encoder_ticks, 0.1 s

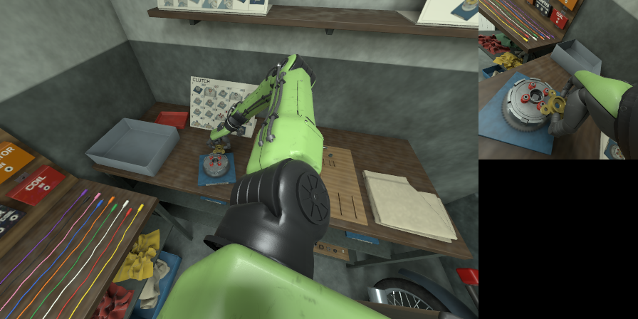R joints -52 98 80 27 81, 391 -520 110, 0 6 -100, 92 39 2, 24, tips 16 20 107, 17 72 108, 6 45 62, -10 43 56. Torso joints 814. Base. Head -66 52. Camera 81 -69 712, 25 -56 -79, -91 -41 0
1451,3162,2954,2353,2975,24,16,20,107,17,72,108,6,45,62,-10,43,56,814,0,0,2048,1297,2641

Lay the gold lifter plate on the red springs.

1449,3176,3024,2306,2941,9,17,25,106,18,67,106,6,45,62,-11,42,56,814,0,0,2048,1297,2641
